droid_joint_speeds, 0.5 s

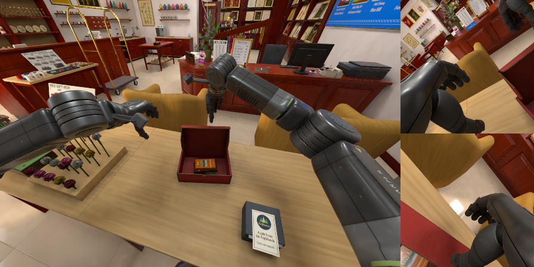R joints 94 13 -70 70 60 -90 49, 601 -25 1088, -10 -1 -99, 99 6 -10, 71, tips 15 4 124, 21 89 125, 4 90 126, -12 90 122, -27 92 108. L joints 84 60 -60 132 51 -78 59, 468 189 1126, 36 -7 -93, -91 16 -37, 71, tips 16 -4 125, 21 -89 125, 4 -89 125, -12 -90 122, -27 -92 108. Torso joints 300. Base. Head 2 38. Camera 97 4 1401, 77 2 -64, 3 -100 0

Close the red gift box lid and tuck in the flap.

[-0.14, 0.10, -0.04, 0.26, -0.08, 0.01, 0.17, 0.58, 0.000, 0.033, 0.000, 0.001, -0.033, 0.000, 0.000, -0.036, 0.000, 0.000, -0.032, 0.000, 0.000, -0.034, 0.002, 0.00, 0.00, 0.00, 0.00, 0.00, 0.00, 0.00, 0.26, 0.000, 0.000, 0.000, 0.000, 0.000, 0.000, 0.000, 0.000, 0.000, 0.000, 0.000, 0.000, 0.000, 0.000, 0.000, 0.000, 0.000, 0.000, 0.000, 0.00, 0.00]
